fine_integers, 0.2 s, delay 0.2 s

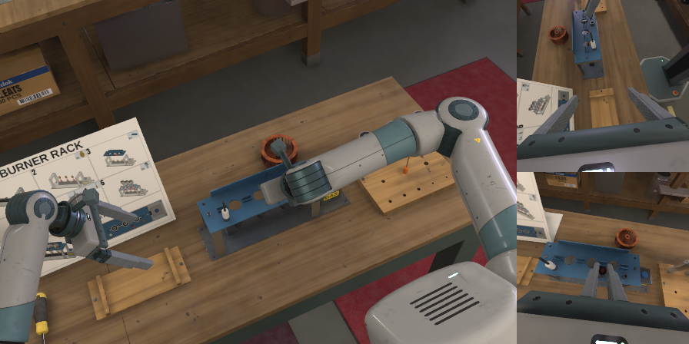R 644 -44 179, 62 0 -79, 0 -100 0, 18. L 633 297 196, 0 -56 -83, -100 0 0, 120. Base. Camera -32 235 1162, 58 -21 -78, -41 -91 -6
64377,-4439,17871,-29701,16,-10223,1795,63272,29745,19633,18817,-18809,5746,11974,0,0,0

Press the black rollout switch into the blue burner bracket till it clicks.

64262,-4546,17421,-29700,17,-10220,0,63266,29716,19644,18815,-18806,5741,11974,6,2,-2
